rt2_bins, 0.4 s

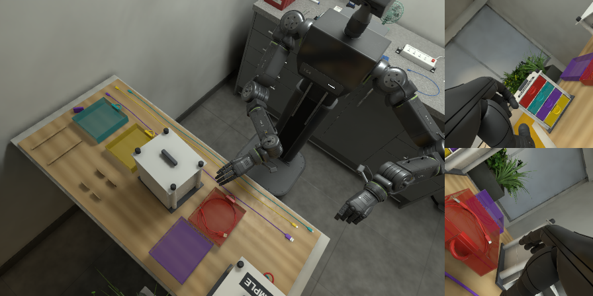R 651 -42 98, 39 -36 -85, 89 -10 45, 81, tips 13 -11 103, 18 89 104, 3 89 105, -10 89 102, -24 85 87. L 601 317 256, 51 -3 -86, -81 32 -50, 15, tips 14 -20 90, 14 -59 91, 5 -37 62, -8 -34 55, -18 -33 50. Base. Camera 1065 98 1010, -47 -22 -85, -61 78 14

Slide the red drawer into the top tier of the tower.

0 142 149 124 162 169 160 84 128 137 128 128 113 129 128 114 128 128 115 128 128 122 130 128 128 128 128 128 128 207 128 128 128 128 128 128 128 128 128 128 128 128 128 128 128 128 128 128
